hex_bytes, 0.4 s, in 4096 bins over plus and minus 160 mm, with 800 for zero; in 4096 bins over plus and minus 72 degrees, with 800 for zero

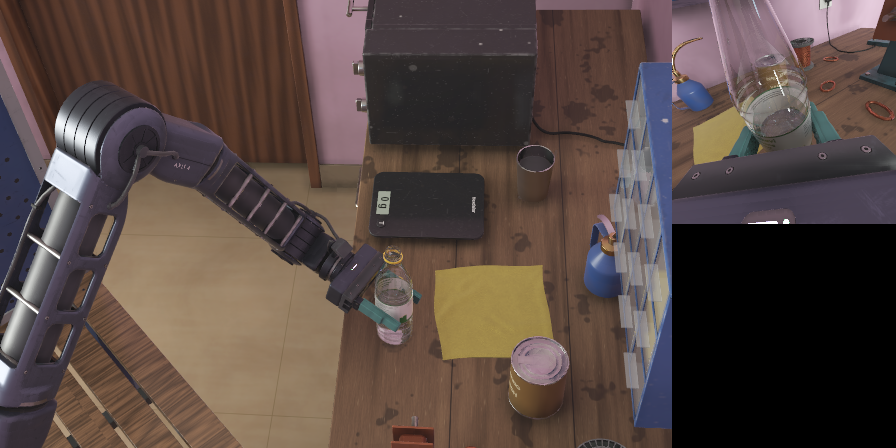R -3 1399 1008, 79 27 -54, -55 -5 -83, 59. Camera 1513, -6 76 65, 100 8 0

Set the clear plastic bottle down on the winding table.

67D90182A7F0801825815
